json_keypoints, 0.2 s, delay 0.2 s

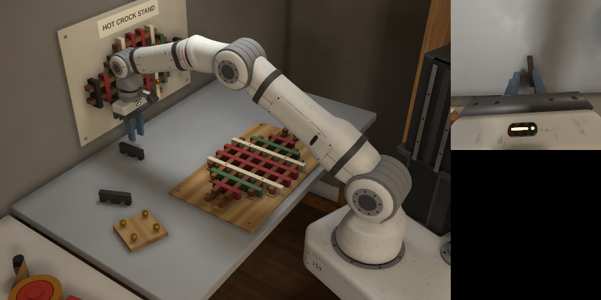R 313 -665 875, 0 0 -100, 92 39 0, 27. Base. Camera 803 534 1671, -46 -69 -56, -83 56 -2
{"arm": {"points": [313.3, -664.5, 995.2, 291.5, -673.8, 875.3, 335.1, -655.7, 875.2]}, "base": [0.0, 0.0, 0.000]}

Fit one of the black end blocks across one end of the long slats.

{"arm": {"points": [329.4, -674.5, 992.2, 307.7, -684.0, 872.2, 351.1, -665.5, 872.2]}}
